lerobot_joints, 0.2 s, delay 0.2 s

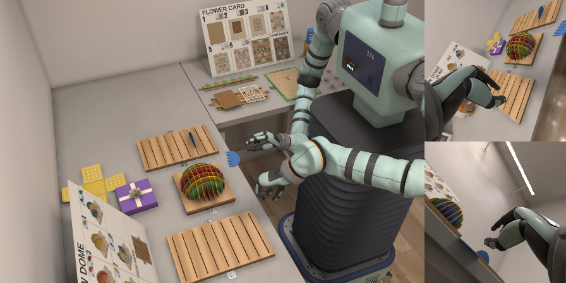R joints 4 19 -57 89 -87 -86 138, 396 -105 43, 96 -13 -24, 25 5 97, 11, tips 13 23 104, 13 56 106, 6 36 62. L joints 63 77 -66 116 79 -56 50, 486 227 170, 0 0 -100, -88 48 0, 8, tips 13 -24 104, 13 -53 105, 5 -37 63. Torso joints 282. Base. Camera 821 830 972, -22 -72 -66, -94 33 -4
{"right_j1.pos": 4.1, "right_j2.pos": 19.5, "right_j3.pos": -56.8, "right_j4.pos": 89.3, "right_j5.pos": -86.9, "right_j6.pos": -85.6, "right_j7.pos": 138.0, "right_grip.pos": 13, "right_thumb_x.pos": 12.7, "right_thumb_y.pos": 22.8, "right_thumb_z.pos": 104.4, "right_index_x.pos": 13.3, "right_index_y.pos": 56.0, "right_index_z.pos": 105.6, "right_middle_x.pos": 5.7, "right_middle_y.pos": 36.3, "right_middle_z.pos": 62.1, "left_j1.pos": 63.1, "left_j2.pos": 76.6, "left_j3.pos": -65.6, "left_j4.pos": 116.2, "left_j5.pos": 78.9, "left_j6.pos": -55.7, "left_j7.pos": 49.7, "left_grip.pos": 10, "left_thumb_x.pos": 13.0, "left_thumb_y.pos": -24.3, "left_thumb_z.pos": 104.4, "left_index_x.pos": 13.1, "left_index_y.pos": -53.4, "left_index_z.pos": 105.1, "left_middle_x.pos": 5.4, "left_middle_y.pos": -36.5, "left_middle_z.pos": 62.6, "t1.pos": 282.4, "forward.pos": 0.0, "left.pos": 0.0, "turn_left.pos": 0.0}

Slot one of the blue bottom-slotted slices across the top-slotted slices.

{"right_j1.pos": 7.4, "right_j2.pos": 9.6, "right_j3.pos": -53.4, "right_j4.pos": 68.8, "right_j5.pos": -88.6, "right_j6.pos": -99.5, "right_j7.pos": 156.5, "right_grip.pos": 13, "right_thumb_x.pos": 12.7, "right_thumb_y.pos": 22.8, "right_thumb_z.pos": 104.4, "right_index_x.pos": 13.2, "right_index_y.pos": 56.0, "right_index_z.pos": 105.6, "right_middle_x.pos": 5.7, "right_middle_y.pos": 36.2, "right_middle_z.pos": 62.1, "left_j1.pos": 63.1, "left_j2.pos": 76.6, "left_j3.pos": -65.6, "left_j4.pos": 116.3, "left_j5.pos": 79.0, "left_j6.pos": -55.7, "left_j7.pos": 49.8, "left_grip.pos": 10, "left_thumb_x.pos": 12.8, "left_thumb_y.pos": -23.9, "left_thumb_z.pos": 104.4, "left_index_x.pos": 13.0, "left_index_y.pos": -53.1, "left_index_z.pos": 105.4, "left_middle_x.pos": 5.0, "left_middle_y.pos": -36.6, "left_middle_z.pos": 62.1, "t1.pos": 282.0, "forward.pos": 0.1, "left.pos": 0.0, "turn_left.pos": 0.0}
